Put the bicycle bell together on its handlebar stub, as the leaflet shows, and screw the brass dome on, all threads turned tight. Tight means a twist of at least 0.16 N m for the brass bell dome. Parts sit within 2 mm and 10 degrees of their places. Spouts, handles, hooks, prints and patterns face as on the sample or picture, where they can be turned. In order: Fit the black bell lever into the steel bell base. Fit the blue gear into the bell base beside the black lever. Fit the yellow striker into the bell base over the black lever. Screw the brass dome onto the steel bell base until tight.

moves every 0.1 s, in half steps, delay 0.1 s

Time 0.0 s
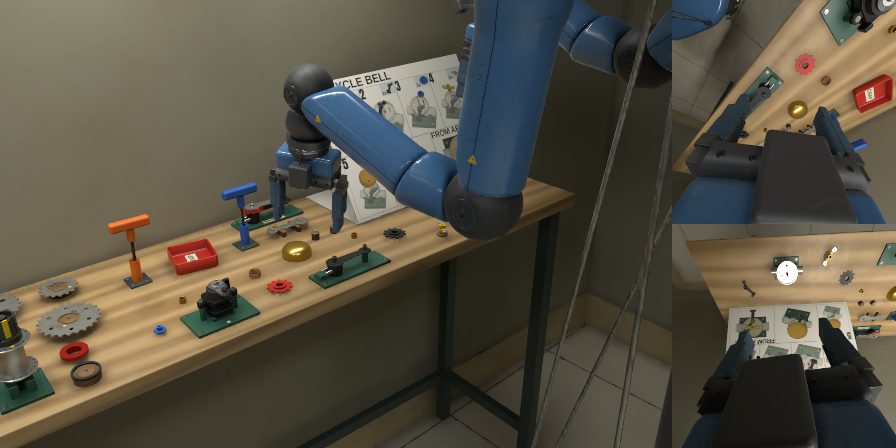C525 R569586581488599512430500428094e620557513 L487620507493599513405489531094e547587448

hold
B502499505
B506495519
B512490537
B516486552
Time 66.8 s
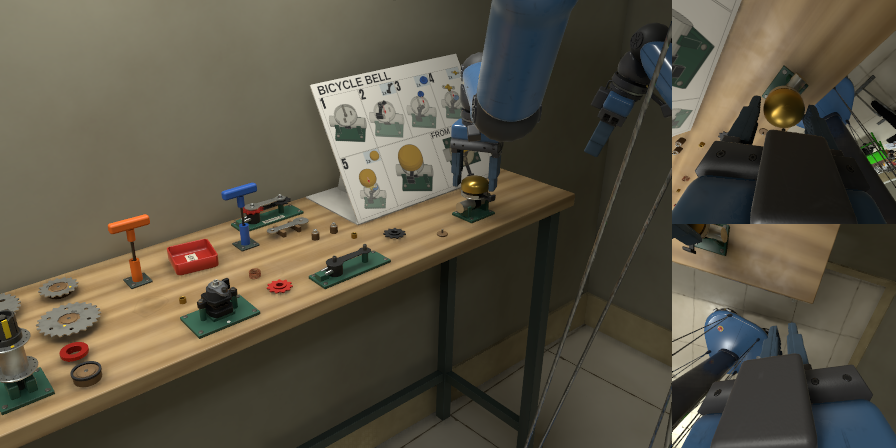C525 R627619580469594516544500590014e656587495 L568634574500600500597500477064e563570494

L500500500501392498500
L500500500501390498500
L501500498500390500500
L501498498500392500500
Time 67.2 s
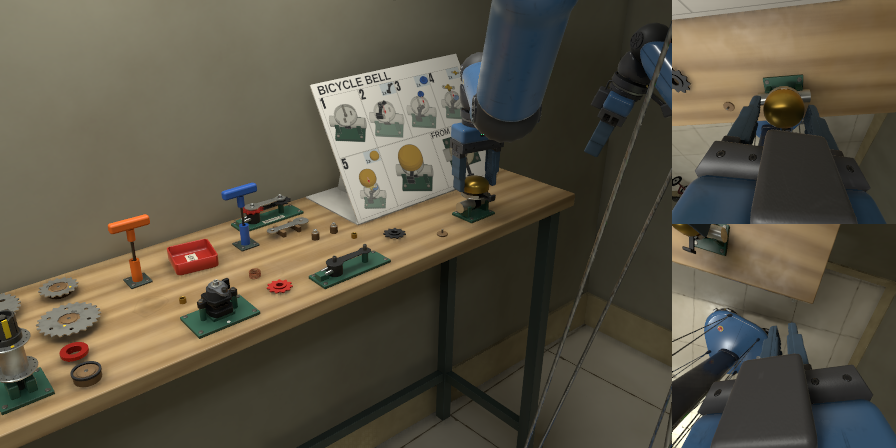C525 R627619580469594516544500590014e656587495 L568634574500600500583500556064e563570494

L500498500500390500500
L500500500500390500500
L500500500500392500500
L500500500500392500500
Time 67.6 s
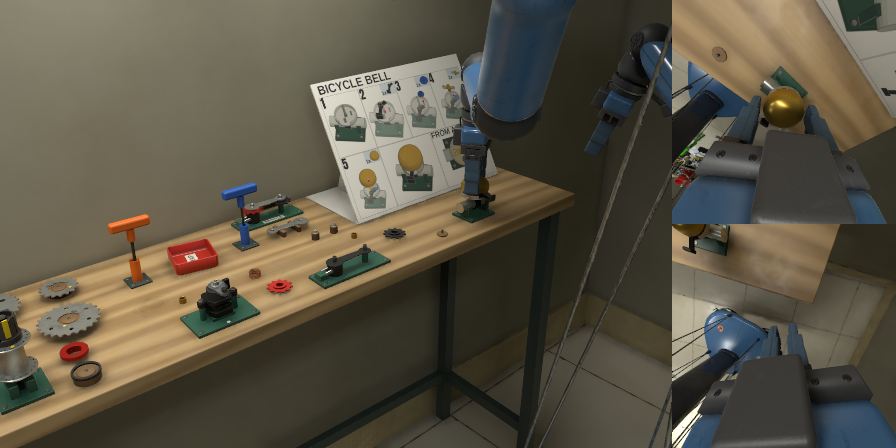C525 R627619580469594516544500590014e656587495 L568634574500600500514500599064e563570494

L500498500501398498500
L498498499501436498500
L498500499500478500500
hold
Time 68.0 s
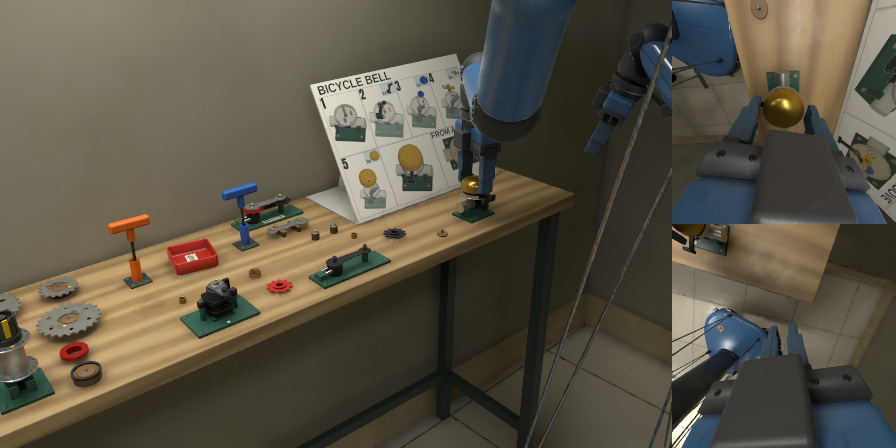C525 R627619580469594516544500590014e656587495 L568634574500600500456500590064e563570494

L502500501500500500487
hold
hold
hold
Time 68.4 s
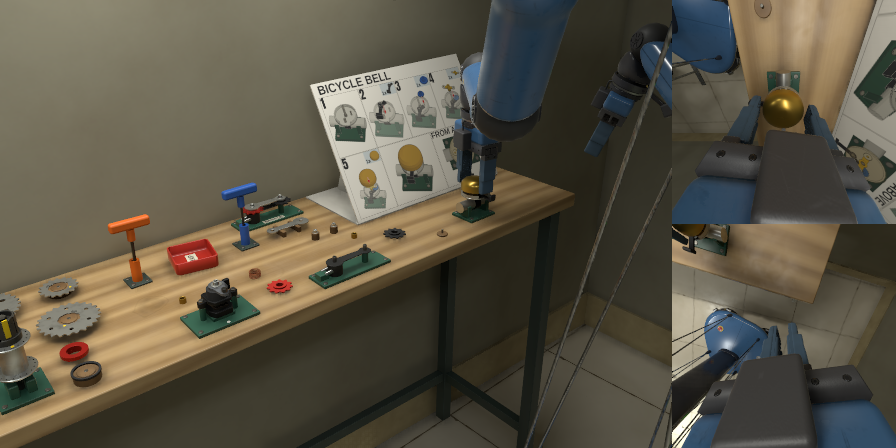C525 R627619580469594516544500590014e656587495 L568634574500600500456500590056e563570494

hold
hold
L500498500500508500492
L500498500500544500500
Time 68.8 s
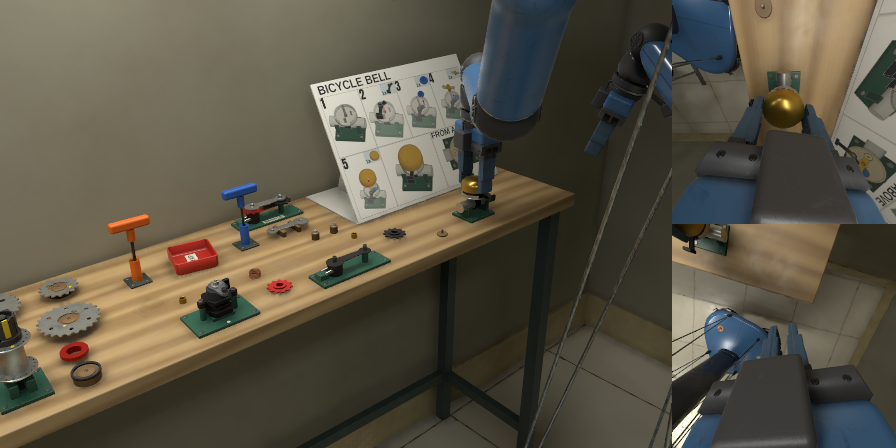C525 R627619580469594516544500590014e656587495 L568634574500600500458500591056e563570494

L500498500500582500500
L500498500500596500500
L500498500500600500500
L498498499500600500500
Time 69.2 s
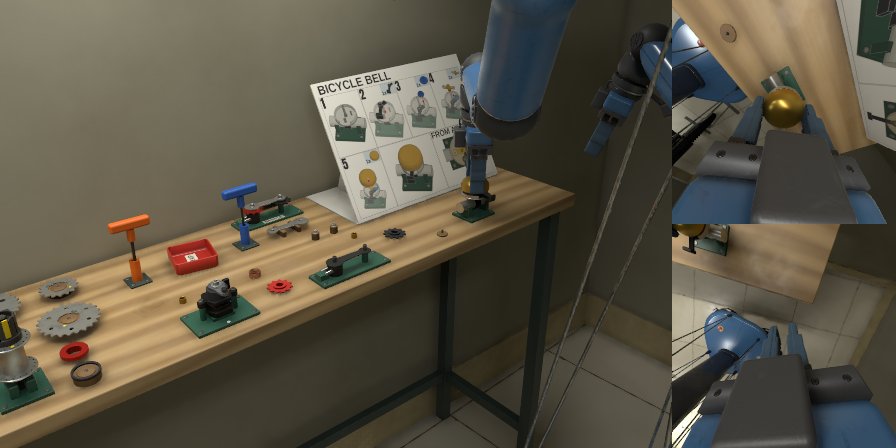C525 R627619580469594516544500590014e656587495 L568634574500600500524500597056e563570494

L498500499500600500500
L498500499500600500500
L500500500500600500500
L500500500500600500500
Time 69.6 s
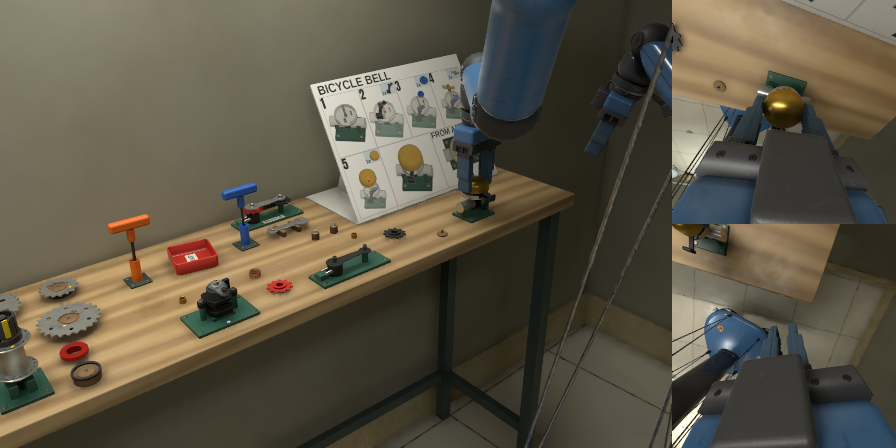C525 R628619580469594516544500590014e656587495 L568634574500600500585500553056e563570495

L498500499501600498500
L498500499500602500500
L498500499500600500500
L498500499500600500500
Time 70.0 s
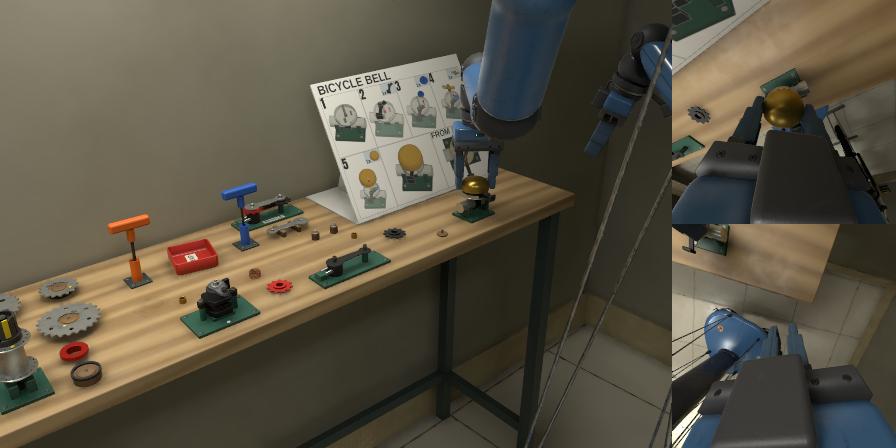C525 R628619580469594516544500590014e656587495 L568634574500600500598500479056e563570495

L498500499500600500500
L498500499500600500500
L498500499500600500500
L498500499500600500500
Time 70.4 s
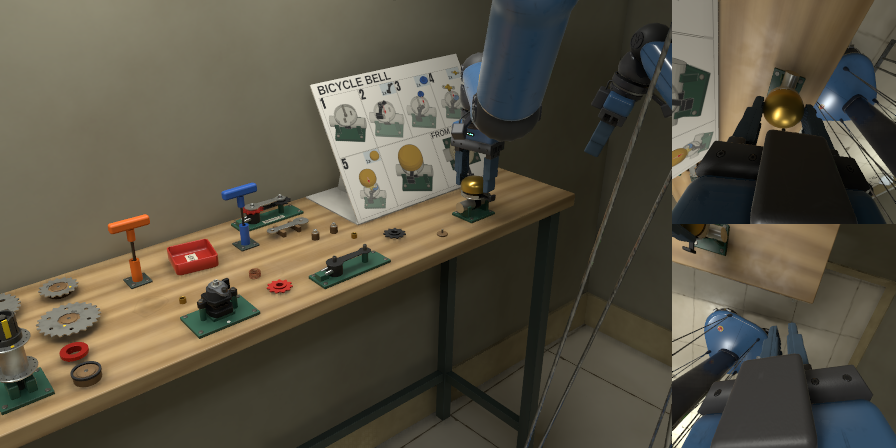C525 R627619580469594516544500590014e656587495 L568634574500600500556500417056e563570494

L498500499500600500500
L498500499500600500500
L498500499500600500500
L498500499500600500500
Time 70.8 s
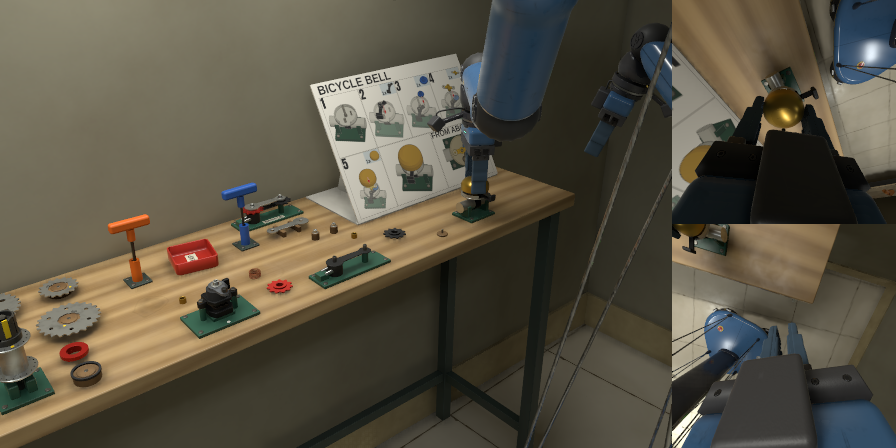C525 R627619580469594516544500590014e656587495 L568634574500600500484500401056e563570495

L498500499500600500500
L498500499500588500500
L498500499500574500500
L498500499500560500500
